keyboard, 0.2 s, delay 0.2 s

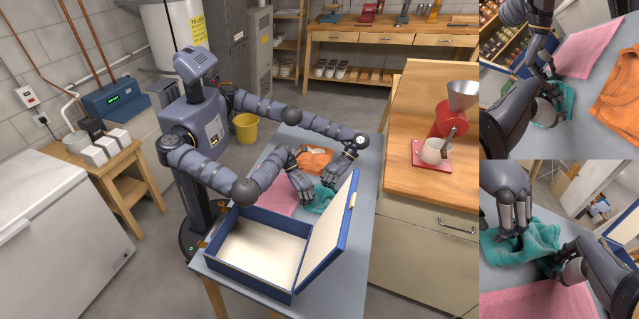R 211 821 697, 9 98 -15, 53 -17 -83, 19, tips 15 30 125, 21 64 125, 4 64 125, -13 64 121, -28 66 110. L 326 821 783, -15 99 -9, 85 17 49, 19, tips 15 -30 124, 21 -64 125, 4 -64 125, -13 -64 121, -28 -66 109. Base. Camera 854, -6 64 77, 100 9 0

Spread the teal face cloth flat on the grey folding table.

R> f4 little 0 1 0 L> f5 middle 0 -1 0
